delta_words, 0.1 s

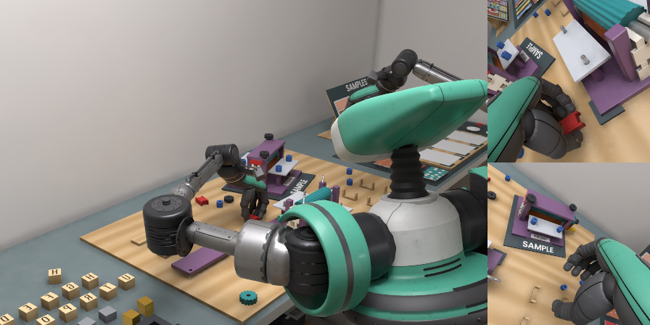R 323 517 1579, 0 100 0, -68 0 73, 45, tips 15 17 124, 21 77 126, 4 77 126, -13 76 122, -27 79 109. L 42 720 1449, 0 100 -1, -66 0 -75, 28, tips 15 -26 124, 21 -69 125, 4 -70 125, -13 -66 122, -28 -69 109. Base. Camera 1566, 1 37 93, 100 -2 0

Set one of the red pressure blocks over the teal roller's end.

R right 0 open 1t500499500i500500500m500500500r500500500l500500500 L down 1 close 7t500498500i500505500m500505500r500503500l500503500 B500500500
